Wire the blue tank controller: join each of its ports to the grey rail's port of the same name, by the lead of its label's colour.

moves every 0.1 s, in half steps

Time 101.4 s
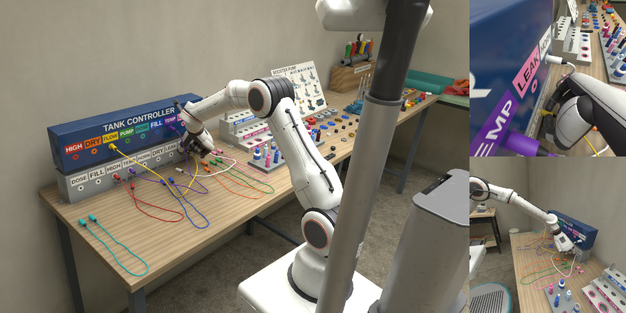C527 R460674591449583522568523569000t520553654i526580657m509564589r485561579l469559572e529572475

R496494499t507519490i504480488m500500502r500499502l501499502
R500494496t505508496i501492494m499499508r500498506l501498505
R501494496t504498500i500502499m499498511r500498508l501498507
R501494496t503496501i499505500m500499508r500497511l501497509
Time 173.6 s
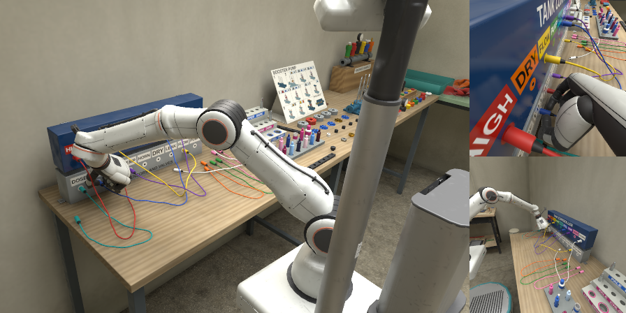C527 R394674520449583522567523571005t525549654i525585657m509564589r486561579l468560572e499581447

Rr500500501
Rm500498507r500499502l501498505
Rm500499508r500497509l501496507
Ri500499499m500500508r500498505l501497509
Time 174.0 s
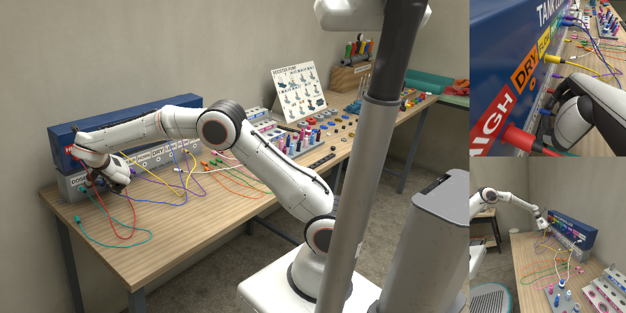C527 R394674520449583522567523571006t525547654i525587657m509563596r486559585l469557578e499581447

R504496500m500500508r500498509l500500505
R512486492m500499507r500498507l500501504
R521476484m500498505l501500502
R534472472m499500503r500500503
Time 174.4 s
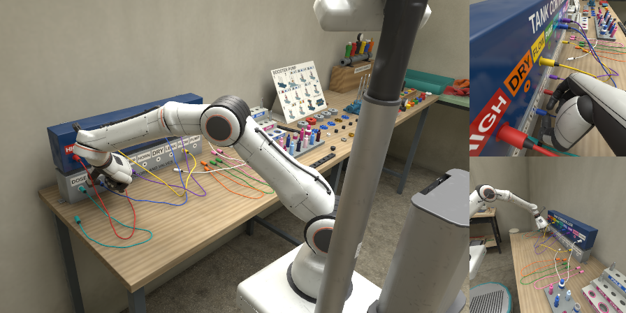C527 R397671518449583522567523571005t525547654i526586656m509561604r486557593l469557583e501578446

R548478465l501499501
R562482455m500500501l500499501
R573484448m500500501l500499501
R585482455
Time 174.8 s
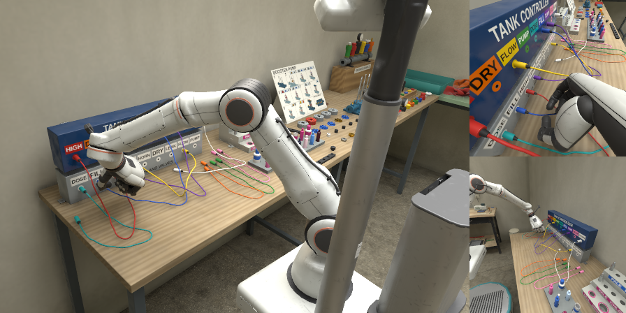C527 R410667508448583522567523571005t525547654i526586656m509562605r486557594l469555584e512566441

R597480470499500497500
R603476488501496496500
R603472498502492494500
R605470505504492495500
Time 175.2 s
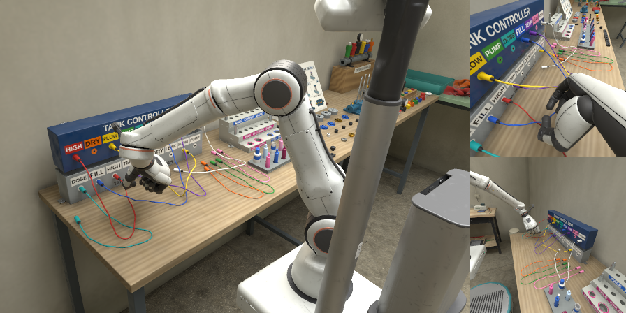C527 R432662505449583521564521574005t525547654i526586656m509562605r486557594l469555584e529554436

R603470511504492495500
R601472517504492495500
R599476527504492495500
R594484546504492495500
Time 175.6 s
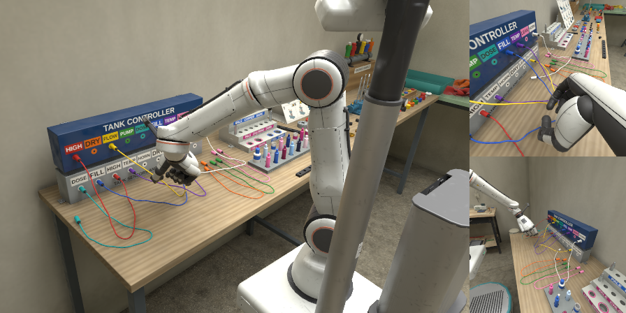C527 R454657510449584520559516579005t525547654i526586656m509562605r486557594l469555584e548547432

R586490562504492495500
R577496574506492496500
R571498578506492496500
R568500581506492496500
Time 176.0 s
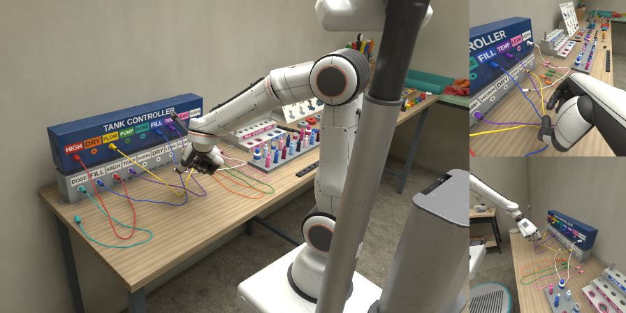C527 R470657525450584519553512584005t525547654i526586656m509562605r486557594l469555584e557546431

R568500581506492496500
R566502585508492497500
R559504586508494497500
R541514590508494497500
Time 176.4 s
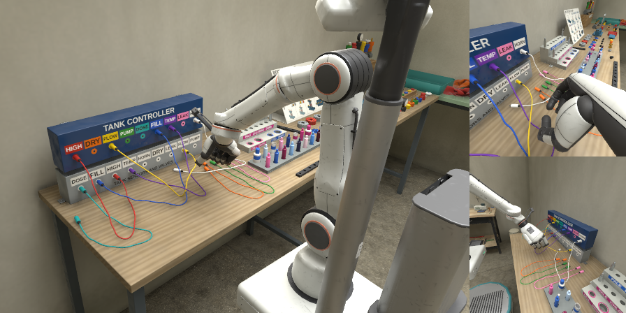C527 R483658544451585519547508588005t525547654i526586656m509562605r486557594l469555584e559546434

R520524595508492497500
R494536596506492496500
R471540587508494497500
R449542568508494497500
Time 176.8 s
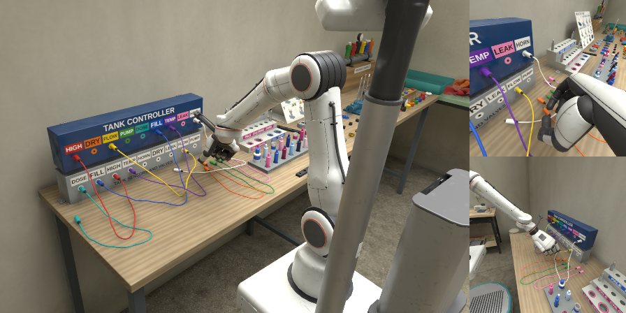C527 R481666563452586518540503591005t525547654i526586656m509562605r486557594l469555584e550550449

R434538550507492498500
R430530527507494498500
R434522509
R445514498504500501500
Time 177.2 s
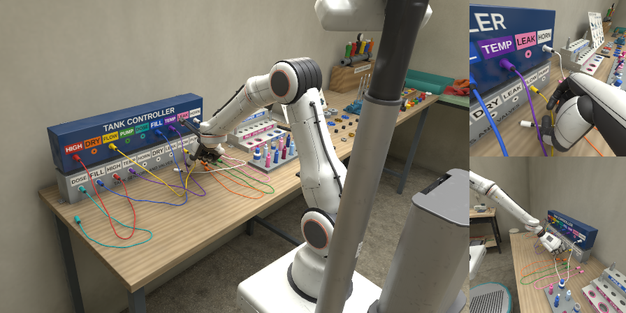C527 R467673568452586518537500593005t525547654i526586656m509562605r486557594l469555584e540557459

R456510496
R475504497
hold
R501498498
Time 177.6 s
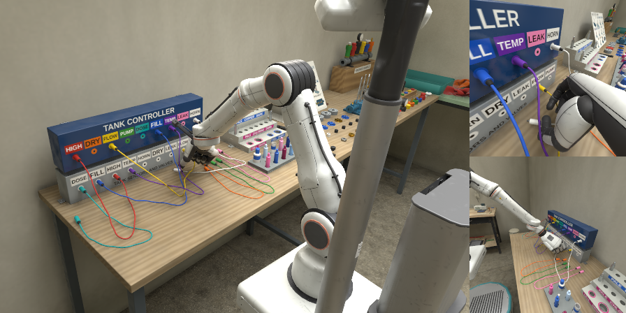C527 R463674568452586519537500593005t525547654i526586656m509562605r486557594l469555584e537558461

hold
R498500499
R489510500
R480522501500498500500
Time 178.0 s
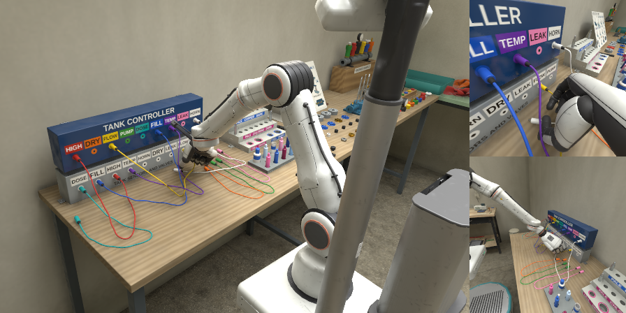C527 R461676568452586519536500593005t525547654i526586656m509562605r486557594l469555584e536559461

R477528500
R478530500500498500500
R485528501
R491526501502498501500
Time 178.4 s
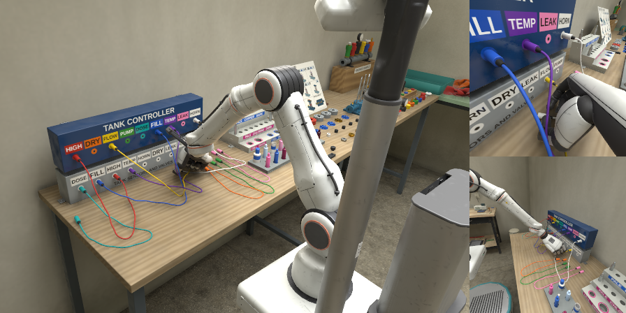C527 R456683568452586518535500594005t525547654i526586656m509562605r486557594l469555584e532563465

R496520499
R499518497
R501510498
Ri499499500
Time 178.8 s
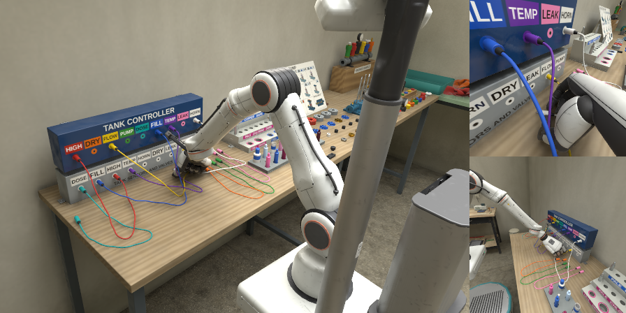C527 R456685568451585519534499594005t525548654i526586656m509562605r486557594l469555584e530565466

Rt499500501
hold
hold
hold
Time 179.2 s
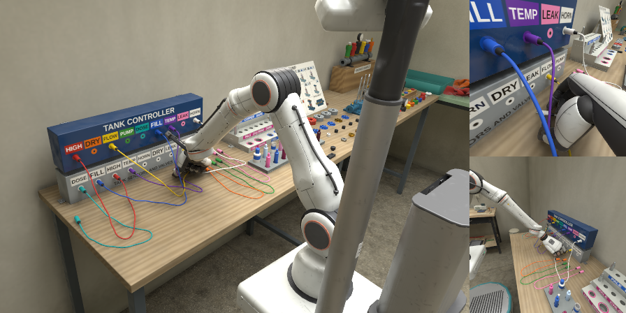C527 R456685568452585518534499594005t525548655i525586657m509562605r486557594l469555584e530565466

Rt499502500i500497500
Rt499504500i500495500
Ri501495500
Rt500504500i501495500
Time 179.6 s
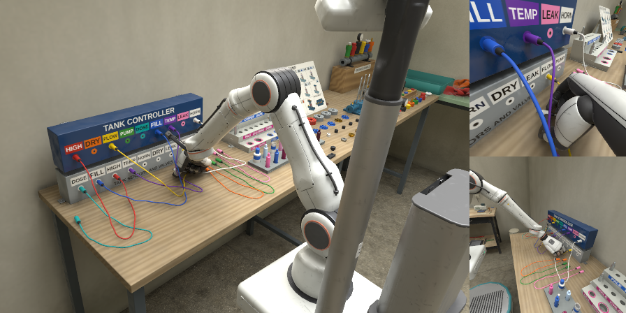C527 R456685568451585518535499594000t525551655i526583657m509562605r486557594l469555584e530565466

Rt500499500i500499500
Rt500504498i501495497m500500498r500500498l501500499
Rt501509496i502490495m500499495r500500496l501501496
Rt501513494i502487493r500500496
